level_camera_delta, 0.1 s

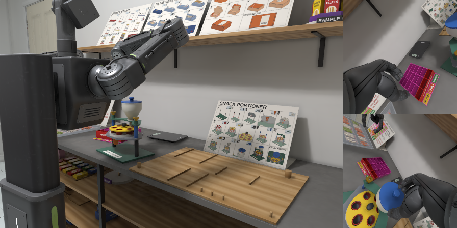R -223 83 1252, 1 100 2, 17 -2 99, 56, tips 13 5 105, 18 74 106, 3 73 105, -11 73 102, -23 74 91. L -447 89 1483, 0 100 0, -81 0 -59, 32, tips 12 -17 105, 20 -62 106, 5 -61 105, -8 -34 55, -18 -33 50. Base. Camera 420, 0 16 99, 100 -1 0

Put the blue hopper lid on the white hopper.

R484489463499500500501t500499500i500500500m500500500r500500500l500501500 L500500500500500500499t500500500m500500500r500500500l500500500 B500500500
